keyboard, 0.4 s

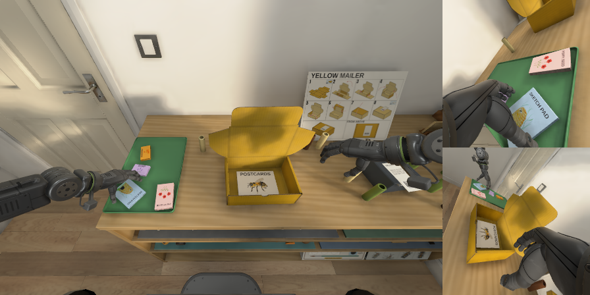R 322 389 270, -11 99 9, -76 -14 64, 55, tips 12 6 104, 17 73 105, 4 73 105, -10 74 102, -23 75 91. L -338 552 281, 1 100 0, -57 0 -82, 81, tips 13 12 103, 18 -92 103, 4 -93 103, -10 -93 101, -23 -88 86. Base. Head 0 49. Camera 583, 0 75 66, 100 0 0

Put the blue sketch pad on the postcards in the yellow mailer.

L> f10 thumb 0 6 -1 index 0 -1 0 middle -1 2 2 ring 0 1 1 little 0 2 2
